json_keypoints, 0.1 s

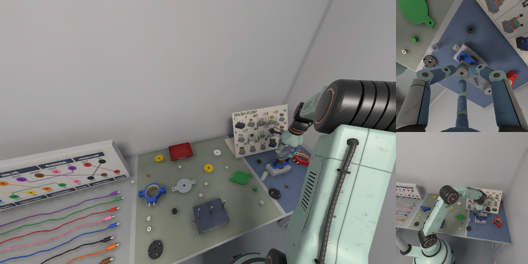R 353 -389 163, -1 1 -100, 14 -99 -1, 29, tips 0 -23 147, 19 12 147, -19 12 147. Base. Camera 52 183 700, 73 -24 -64, -32 -95 0
{"arm": {"points": [353.5, -389.8, 283.2, 349.5, -364.7, 163.4, 356.3, -413.7, 163.1], "thumb": [0.0, -22.8, 146.7], "index": [19.4, 11.5, 147.0], "middle": [-19.5, 11.7, 146.7]}, "base": [0.0, 0.0, 0.000]}

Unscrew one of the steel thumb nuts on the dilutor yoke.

{"arm": {"points": [353.2, -389.8, 283.4, 361.5, -365.8, 163.6, 344.5, -412.3, 163.3], "thumb": [0.0, -22.1, 146.7], "index": [19.4, 11.4, 147.0], "middle": [-19.5, 11.9, 146.7]}, "base": [0.0, 0.2, 0.000]}
